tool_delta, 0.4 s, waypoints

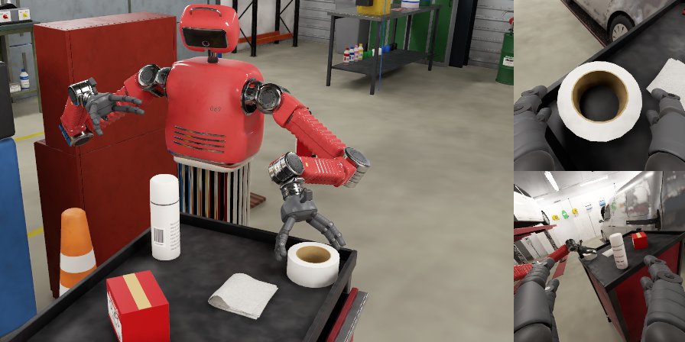R -400 543 1745, 65 10 -75, -74 28 -61, 126, tips 18 -74 147, 18 74 147, -18 74 147, -18 -74 147. L 161 759 1343, 27 67 -69, -93 0 -36, 126, tips 18 81 141, 18 -82 141, -18 -82 141, -18 82 141. Camera 816, 1 38 93, 100 -3 0

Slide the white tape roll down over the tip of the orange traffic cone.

R500500500 L492500521500500500500t500499502i500501502m500501502r500499502
